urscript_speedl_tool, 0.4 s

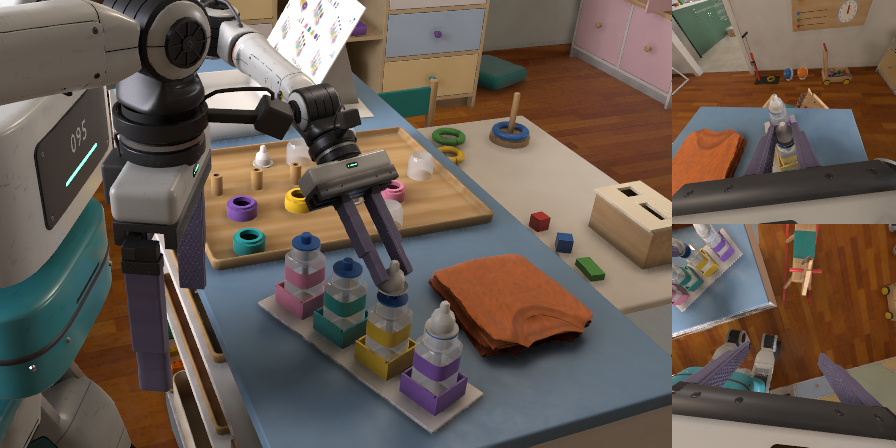R -118 437 545, 0 100 0, -6 0 -100, 128. L 105 602 876, 44 62 -65, -83 0 -56, 29. Base. Camera 760, 3 52 85, 100 -5 0

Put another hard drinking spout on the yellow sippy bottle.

speedl(in_tool([0.000, 0.000, 0.000, 0.00, 0.00, 0.00]), a=5) # right
rq_move(0) # right
speedl(in_tool([-0.023, 0.000, 0.028, 0.00, 0.00, 0.00]), a=5) # left
rq_move(255) # left
set_base([0.000, 0.000, 0.000])
